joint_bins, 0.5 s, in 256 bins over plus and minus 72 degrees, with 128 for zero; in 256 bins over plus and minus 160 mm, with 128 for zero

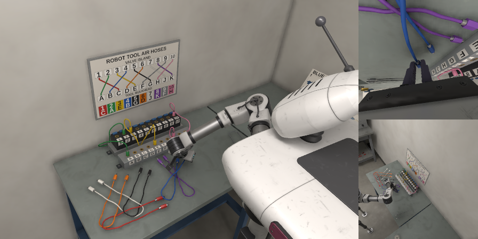R joints 41 109 -114 123 -114 86 -42, 710 -9 51, 37 -47 -80, 79 61 1, 14. Torso joints 620. Base. Camera -142 542 1025, 69 -41 -60, -47 -88 6

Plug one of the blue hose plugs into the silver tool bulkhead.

128 120 154 99 169 138 138 1 127 128 128 128
